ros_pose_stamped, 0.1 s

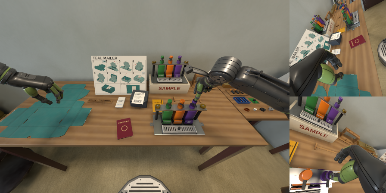R 485 -276 195, -1 0 -100, 92 -38 -1, 37, tips 17 19 126, 23 71 125, 6 72 125, -10 40 66, -21 39 59. L 400 398 237, 0 0 -100, -47 88 0, 14, tips 15 -32 124, 23 -61 126, 7 -61 125, -10 -40 66, -21 -39 59. Base. Head 0 43. Camera 105 0 538, 73 0 -68, 0 -100 0
right_pose: {position: {x: 0.4847, y: -0.2756, z: 0.1952}, orientation: {x: -0.832, y: -0.555, z: 0.003, w: 0.003}}
right_gripper: {position: 0.0375}
right_thumb: {thumb_x: 0.0166, thumb_y: 0.0188, thumb_z: 0.1260}
right_index: {index_x: 0.0233, index_y: 0.0708, index_z: 0.1250}
right_middle: {middle_x: 0.0058, middle_y: 0.0718, middle_z: 0.1250}
right_ring: {ring_x: -0.0100, ring_y: 0.0403, ring_z: 0.0661}
right_little: {little_x: -0.0211, little_y: 0.0393, little_z: 0.0593}
left_pose: {position: {x: 0.4002, y: 0.3978, z: 0.2372}, orientation: {x: -0.242, y: 0.970, z: -0.002, w: 0.001}}
left_gripper: {position: 0.0139}
left_thumb: {thumb_x: 0.0148, thumb_y: -0.0322, thumb_z: 0.1242}
left_index: {index_x: 0.0235, index_y: -0.0614, index_z: 0.1256}
left_middle: {middle_x: 0.0065, middle_y: -0.0608, middle_z: 0.1251}
left_ring: {ring_x: -0.0097, ring_y: -0.0400, ring_z: 0.0659}
left_little: {little_x: -0.0213, little_y: -0.0387, little_z: 0.0593}
base: {forward: 0.0000, left: 0.0000, turn_left: 0.000}
head: {pan: 0.000, tilt: 0.749}

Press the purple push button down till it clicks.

right_pose: {position: {x: 0.4836, y: -0.2751, z: 0.1991}, orientation: {x: -0.832, y: -0.555, z: 0.000, w: -0.002}}
right_gripper: {position: 0.0366}
right_thumb: {thumb_x: 0.0156, thumb_y: 0.0208, thumb_z: 0.1250}
right_index: {index_x: 0.0233, index_y: 0.0716, index_z: 0.1250}
right_middle: {middle_x: 0.0057, middle_y: 0.0720, middle_z: 0.1250}
right_ring: {ring_x: -0.0101, ring_y: 0.0401, ring_z: 0.0654}
right_little: {little_x: -0.0214, little_y: 0.0393, little_z: 0.0586}
left_pose: {position: {x: 0.3993, y: 0.3984, z: 0.2373}, orientation: {x: -0.242, y: 0.970, z: -0.003, w: 0.001}}
left_thumb: {thumb_x: 0.0148, thumb_y: -0.0324, thumb_z: 0.1241}
left_index: {index_x: 0.0233, index_y: -0.0620, index_z: 0.1253}
left_middle: {middle_x: 0.0065, middle_y: -0.0613, middle_z: 0.1244}
left_ring: {ring_x: -0.0097, ring_y: -0.0400, ring_z: 0.0660}
left_little: {little_x: -0.0210, little_y: -0.0386, little_z: 0.0592}
base: {forward: -0.0001, left: 0.0000, turn_left: 0.000}
head: {pan: 0.002, tilt: 0.749}
